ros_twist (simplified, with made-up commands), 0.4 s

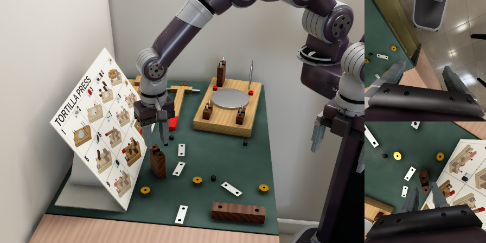R 513 -405 976, 0 0 -100, 94 -34 0, 35. L 350 14 1056, 0 0 -100, 0 100 0, 94. Base. Camera 1078 224 1602, -61 -57 -56, -68 73 -1

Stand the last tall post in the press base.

right_twist: {linear: {x: -0.002, y: 0.000, z: -0.034}, angular: {x: 0.00, y: 0.00, z: 0.00}}
right_gripper: {position: 0.035}
left_twist: {linear: {x: 0.000, y: 0.000, z: 0.000}, angular: {x: 0.00, y: 0.00, z: 0.00}}
left_gripper: {position: 0.094}
cmd_vel: {linear: {x: 0.000, y: 0.000}, angular: {z: 0.000}}
